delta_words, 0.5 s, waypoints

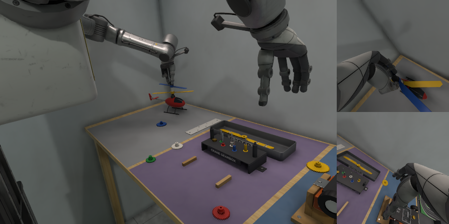R 227 151 464, 0 100 0, 83 0 56, 104, tips 9 -10 133, 25 112 135, 7 113 135, -11 113 131. L -14 248 1173, 1 100 -1, 29 -1 -96, 24, tips 15 -30 134, 26 -71 135, 7 -71 135, -11 -43 69. Base. Camera 424, -4 34 94, 99 12 0

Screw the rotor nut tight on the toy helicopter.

R near 1 tipaway 0 L right 3 up 1 near 1 ccw 42 tipleft 1 open 1t500501500i500500500m500500500r500500500 B500500500
